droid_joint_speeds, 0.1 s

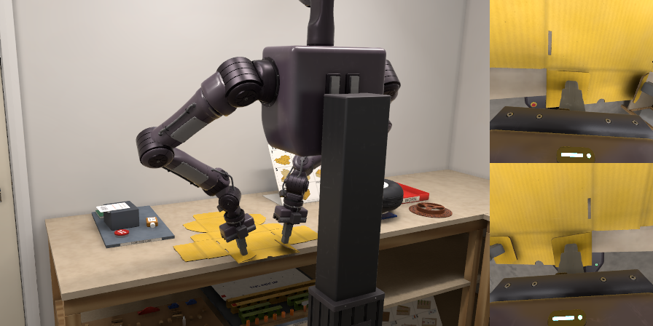R joints 51 38 -101 97 -45 -33 137, 347 -93 37, 9 14 -99, -2 -99 -14, 0. L joints 43 38 -94 93 -37 -27 125, 349 70 21, 8 -29 -95, -1 -96 29, 0. Torso joints 945. Base. Camera -1006 746 664, 87 -44 -22, -44 -90 1

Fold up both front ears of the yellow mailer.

[-0.24, 0.14, -0.06, -0.25, 0.80, 0.50, -0.59, 1.00, 0.00, 0.00, 0.00, -0.02, 0.00, 0.01, 0.00, 1.00, 0.000, 0.000, 0.000, 0.00]
